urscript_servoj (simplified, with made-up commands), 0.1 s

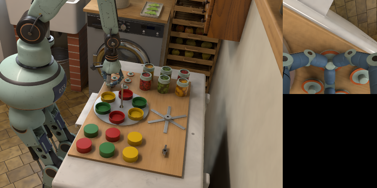R joints -14 29 136 -6 10 -70, 317 84 17, 0 0 -100, 0 100 0, 12, tips 0 -13 132, 12 7 132, -13 7 132. Torso joints 314. Base. Camera 632 -1138 885, -10 80 -59, 98 18 8
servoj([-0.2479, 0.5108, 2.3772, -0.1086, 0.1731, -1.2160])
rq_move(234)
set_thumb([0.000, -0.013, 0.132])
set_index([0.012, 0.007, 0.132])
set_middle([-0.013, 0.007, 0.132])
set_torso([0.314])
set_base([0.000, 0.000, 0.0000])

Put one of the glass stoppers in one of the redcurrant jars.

servoj([-0.2487, 0.4978, 2.3746, -0.1034, 0.1888, -1.2216])
rq_move(255)
set_thumb([0.000, -0.008, 0.129])
set_index([0.003, 0.002, 0.126])
set_middle([-0.004, 0.002, 0.126])
set_base([0.000, 0.000, -0.0002])
